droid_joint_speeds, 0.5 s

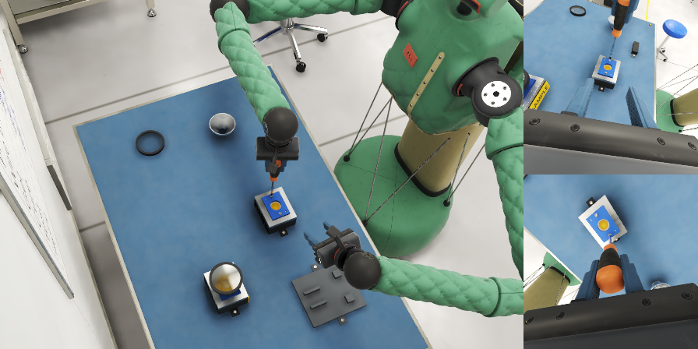R joints 93 19 -80 100 -86 100 -161, 713 96 238, 0 0 -100, 89 -46 0, 29. L joints 62 68 -50 107 130 -72 123, 715 322 247, 0 -83 -55, -100 0 0, 50. Torso joints 581. Base. Camera 1253 829 1766, -28 -41 -87, -87 49 5

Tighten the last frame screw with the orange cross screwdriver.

[-0.01, 0.00, -0.01, 0.00, -0.01, -0.01, -0.02, 1.00, 0.00, 0.00, 0.00, 0.00, 0.00, 0.00, 0.00, 0.55, -0.001, 0.000, 0.000, 0.000]
